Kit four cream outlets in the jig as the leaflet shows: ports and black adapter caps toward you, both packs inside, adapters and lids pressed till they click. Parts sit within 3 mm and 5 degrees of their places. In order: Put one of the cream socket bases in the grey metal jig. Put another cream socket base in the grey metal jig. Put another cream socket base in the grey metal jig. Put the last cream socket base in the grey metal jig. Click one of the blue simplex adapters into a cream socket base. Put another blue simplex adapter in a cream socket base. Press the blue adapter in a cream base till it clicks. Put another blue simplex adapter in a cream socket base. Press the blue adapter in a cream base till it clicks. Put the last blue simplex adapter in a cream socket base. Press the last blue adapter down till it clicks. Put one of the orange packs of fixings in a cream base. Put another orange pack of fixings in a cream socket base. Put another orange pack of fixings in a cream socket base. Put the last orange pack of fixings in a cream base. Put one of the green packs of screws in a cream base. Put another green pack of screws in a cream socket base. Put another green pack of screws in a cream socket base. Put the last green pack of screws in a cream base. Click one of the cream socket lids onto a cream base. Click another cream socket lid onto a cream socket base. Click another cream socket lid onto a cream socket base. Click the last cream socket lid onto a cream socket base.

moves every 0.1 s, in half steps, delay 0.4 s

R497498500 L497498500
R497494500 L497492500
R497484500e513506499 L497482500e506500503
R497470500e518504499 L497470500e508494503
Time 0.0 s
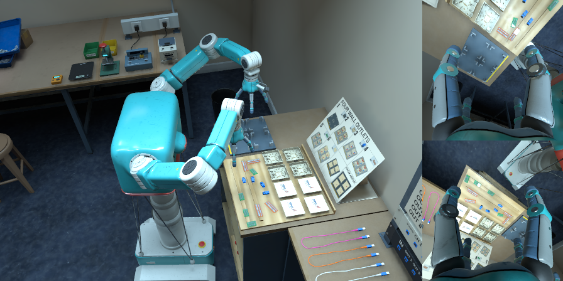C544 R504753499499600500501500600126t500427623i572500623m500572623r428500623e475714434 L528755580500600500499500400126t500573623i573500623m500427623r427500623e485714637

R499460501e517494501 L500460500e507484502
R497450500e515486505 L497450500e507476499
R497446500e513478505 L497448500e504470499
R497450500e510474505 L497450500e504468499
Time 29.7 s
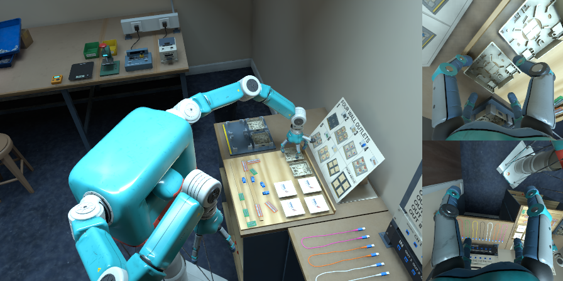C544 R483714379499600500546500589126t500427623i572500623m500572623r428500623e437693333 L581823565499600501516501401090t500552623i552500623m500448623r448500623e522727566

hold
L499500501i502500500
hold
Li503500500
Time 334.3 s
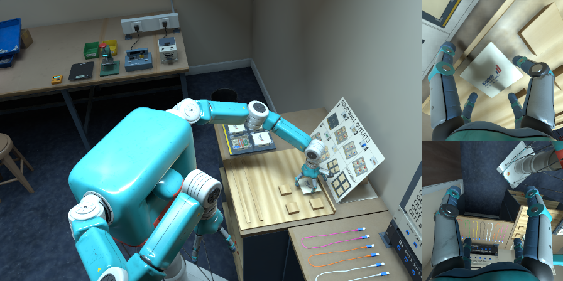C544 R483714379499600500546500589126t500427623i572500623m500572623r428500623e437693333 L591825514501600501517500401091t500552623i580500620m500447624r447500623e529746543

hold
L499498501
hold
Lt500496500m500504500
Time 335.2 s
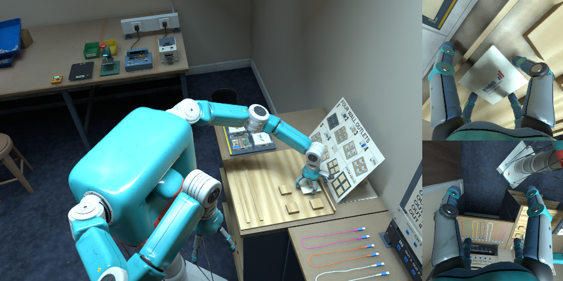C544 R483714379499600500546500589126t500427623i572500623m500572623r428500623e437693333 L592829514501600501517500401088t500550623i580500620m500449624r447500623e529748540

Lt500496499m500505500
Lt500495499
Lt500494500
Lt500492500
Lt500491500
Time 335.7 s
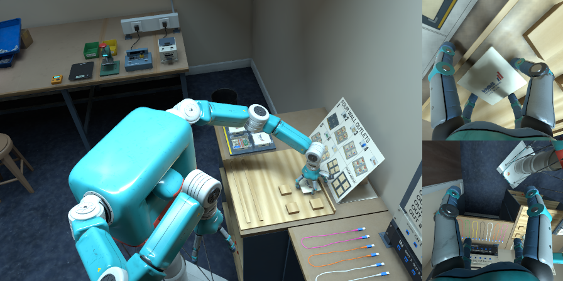C544 R483714379499600500546500589126t500427623i572500623m500572623r428500623e437693333 L592829514501600501517500401084t500547622i580500620m500450623r447500623e529748540

hold
hold
L499490501
L497482500
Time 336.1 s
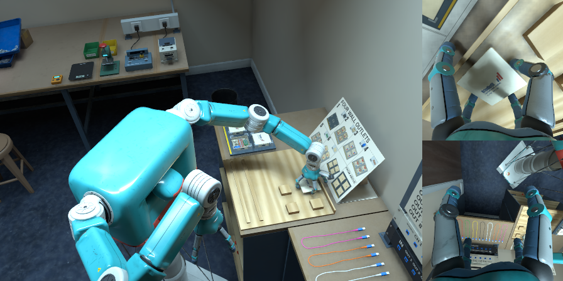C544 R483714379499600500546500589126t500427623i572500623m500572623r428500623e437693333 L592829514501600501517500401082t500545622i580500620m500450623r447500623e529748540

L492476500
L487476498
L489484499
L494492500
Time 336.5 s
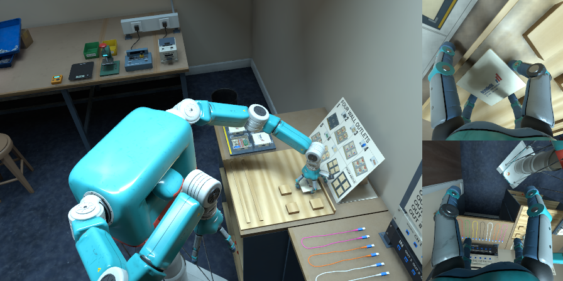C544 R483714379499600500546500589126t500427623i572500623m500572623r428500623e437693333 L592828514501600501517500401081t500542623i580500620m500448623r447500623e529747541

hold
hold
Lt500506499i497500501m500506500
Li494500503
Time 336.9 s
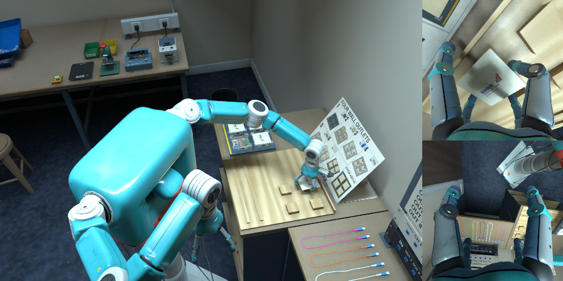C544 R483714379499600500546500589126t500427623i572500623m500572623r428500623e437693333 L590824514501600501517500401081t500542623i580500620m500448623r447500623e529745544

Lt500506499i494500503m500506500
Li494500502m500505500
Lt500498500i497500501m500505500
Lt500496500i497500501m500503501
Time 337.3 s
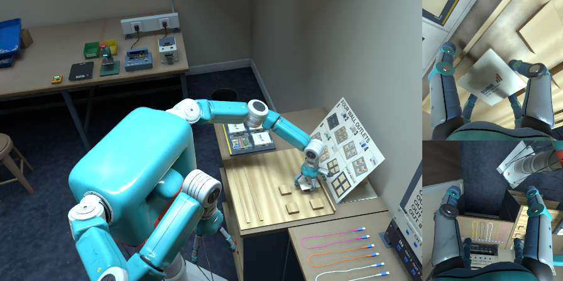C544 R483714379499600500546500589126t500427623i572500623m500572623r428500623e437693333 L590824514501600501517500401082t500545622i578500620m500450623r447500623e529745545

Li497500501m500502501
hold
hold
Li498500500m500499499
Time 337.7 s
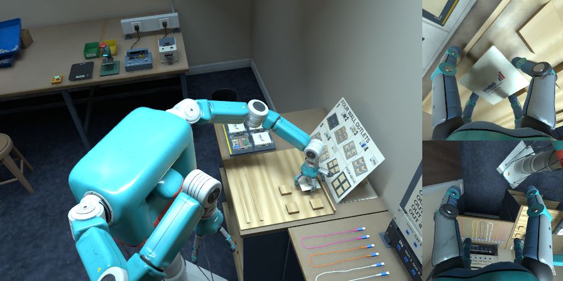C544 R483714379499600500546500589126t500427623i572500623m500572623r428500623e437693333 L590824514501600501517500401082t500549622i572500623m500453623r447500623e529745544

Lm500498499
Li498500500m500498499
Li498500500m500500499
Li498500500m500502499
Lt500498500i497500500m500505500
hold
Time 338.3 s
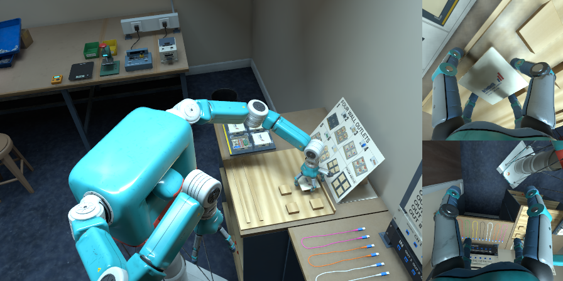C544 R483714379499600500546500589126t500427623i572500623m500572623r428500623e437693333 L590824514501600501517500401083t500547622i568500624m500450623r447500623e529745544

Li497500500m500503501
Li497500500
Li497500500m500502501
Li497500500m500503501
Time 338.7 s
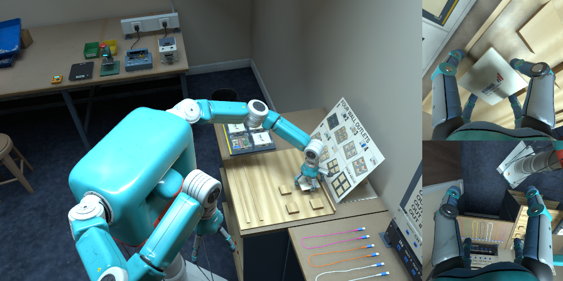C544 R483714379499600500546500589126t500427623i572500623m500572623r428500623e437693333 L590824514501600501517500401082t500546622i565500624m500451622r447500623e529745544

Li497500500m500504501
Li497500500m500505500
Li497500500
Li497500500m500504500
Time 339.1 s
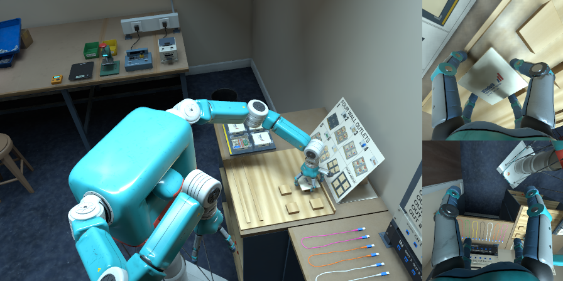C544 R483714379499600500546500589126t500427623i572500623m500572623r428500623e437693333 L590824514501600501517500401082t500546622i561500624m500450623r447500623e529745544

hold
Li498500500m500502500
Li498500500
Li498500500m500501499
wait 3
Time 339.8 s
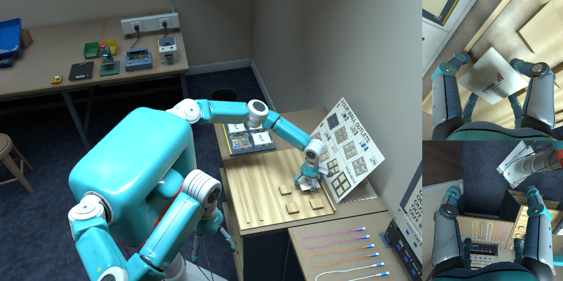C544 R483714379499600500546500589126t500427623i572500623m500572623r428500623e437693333 L590824514501600501517500401082t500546622i556500624m500451624r447500623e529745544

Li498500499m500504500
hold
Li499500500
Lm500504500
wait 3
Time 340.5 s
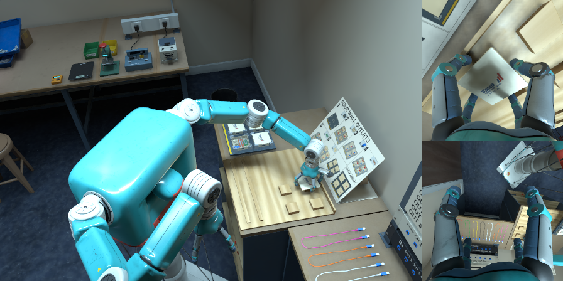C544 R483714379499600500546500589126t500427623i572500623m500572623r428500623e437693333 L590824514501600501517500401082t500546622i553500623m500451623r447500623e529745544

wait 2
L499510501
L499522501
L499522501
L499514501
L499506501
Lm500502500
Li502500499m500504501
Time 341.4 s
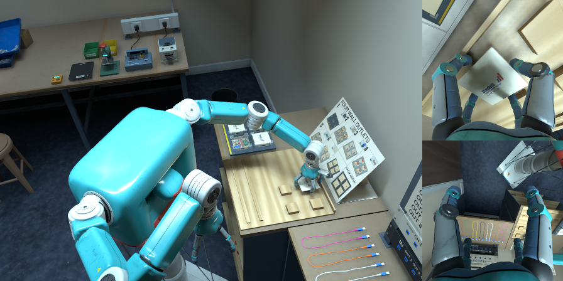C544 R483714379499600500546500589126t500427623i572500623m500572623r428500623e437693333 L590828514501600501517500401082t500546622i553500623m500451623r447500623e529747543

Li503500499
Li502500499m500503500
Lt500499500i501500500m500501500
Lt500501500m500499499r499500500
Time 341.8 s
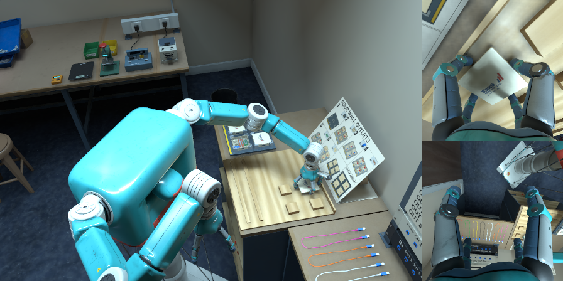C544 R483714379499600500546500589126t500427623i572500623m500572623r428500623e437693333 L590829514501600501517500401082t500546622i552500624m500451623r447500623e529748542

Lt500502500i503500501m500498500r497500500
Lt500504500i504500501m500497500
L499496501t500503500m500497500r499500500
Li504500500r502500500
L500496503i505500499
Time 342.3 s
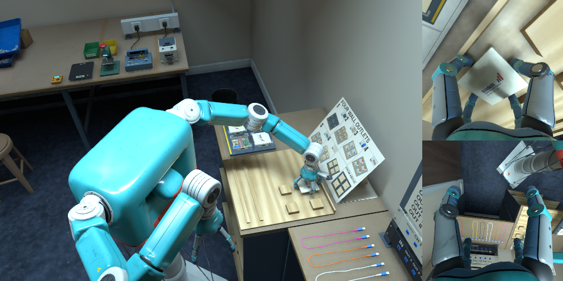C544 R483714379499600500546500589126t500427623i572500623m500572623r428500623e437693333 L590829514501600501517500401083t500546622i551500623m500450623r447500623e529748542

L500494503
Li506500499
Li506500499
Li507500499
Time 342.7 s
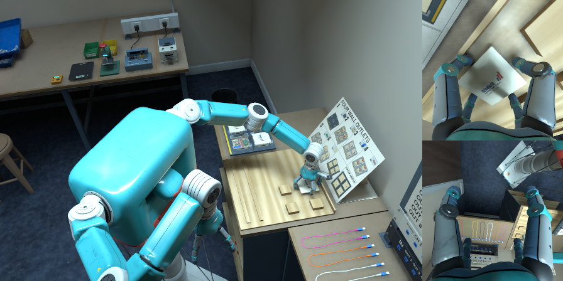C544 R483714379499600500546500589126t500427623i572500623m500572623r428500623e437693333 L590829514501600501517500401090t500550622i552500624m500447623r446500623e529748542

hold
Lt500497501i500500499m500504500r505500500
Li497500499m500505500
Li496500499m500505500r505500500
Li495500500m500504500r503500500
L497498500m500505500r505500500
Lt500496500i491500500m500510500r510500500
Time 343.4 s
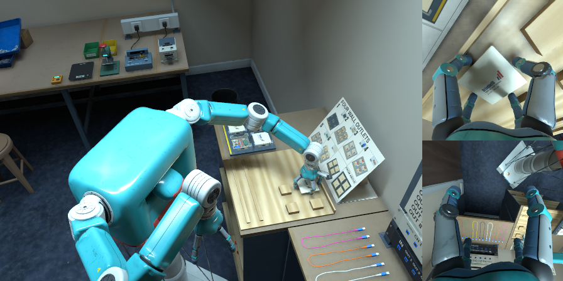C544 R483714379499600500546500589126t500427623i572500623m500572623r428500623e437693333 L590829515501600501517500401087t500549622i552500623m500448623r449500623e529748543

Lt500492500i487500499m500514499r515500499
hold
Lm500512499r512500499
Lt500495500i490500500m500510500r510500500
Lt500496500i492501500m500508500r509501500
L499494501t500497500i494501500m500507500r507501500
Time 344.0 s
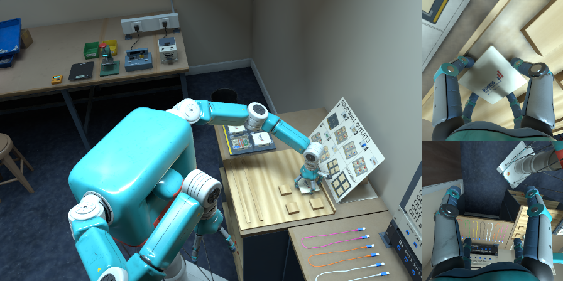C544 R483714379499600500546500589126t500427623i572500623m500572623r428500623e437693333 L590829515501600501517500401082t500547623i548500623m500452623r453500623e529748543

L497478503i494501500r507501500
L494462505t500495500i492501500m500508500r508501499
L478454523t500494500i491501500m500510500r510501499
L457458542i490501500r511501499
L439472561i490501499m500510499r510501499
L429486573i490501499r510501499
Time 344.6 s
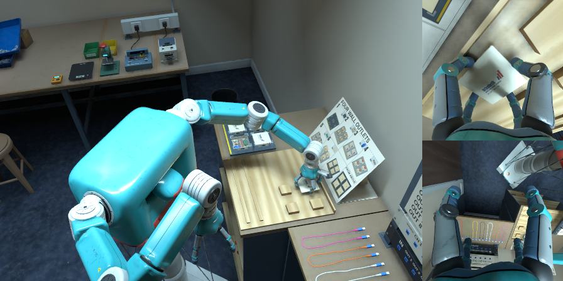C544 R483714379499600500546500589126t500427623i572500623m500572623r428500623e437693333 L589825515501600501517500401082t500548623i548500623m500452623r453500623e529745545

L423494578i491502499r510502499
L423496578i491502499m500509499r510502499
L423498578500500503500i492502500r509502500
L423498578i492502500m500508500r509502500
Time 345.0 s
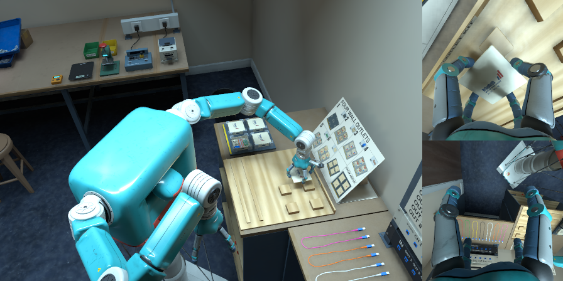C544 R483714379499600500546500589126t500427623i572500623m500572623r428500623e437693333 L577819527501600501517501401082t500548623i548500623m500452623r453500623e521737564

L424498577t500495500i492502500r508502500
L423496578i492502500r509502500
L423496578i491502500r509502499
L423498578t500494500i491502500m501510500r510502499
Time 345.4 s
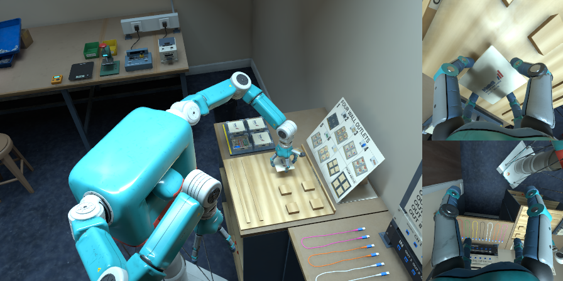C544 R483714379499600500546500589126t500427623i572500623m500572623r428500623e437693333 L563819542501600501517501401082t500548623i548500623m500452623r453500623e513730576

L423498578t500494499i490502499m501510499r511503498
L423498578i490503499r511503499
L424498577i490503499r510503499
L426498576t500495500i491503500m501509500r509503500
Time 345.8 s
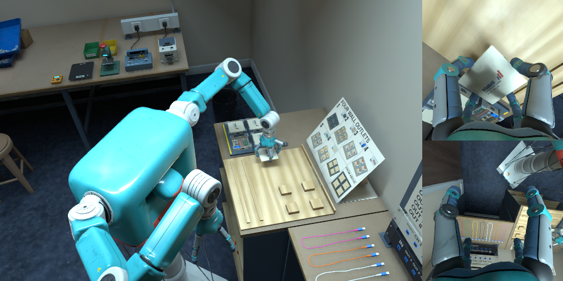C544 R483714379499600500546500589126t500427623i572500623m500572623r428500623e437693333 L544819562500600501517501401082t500548624i548500623m500452623r453500623e500713586

L432500568t500496500i492503500m501507500r508503500
L441502559t500497500i494503500m501505500r507503500
L454508547t500495500i493503500r507503500
L469510534i492503500m501507500r508503500
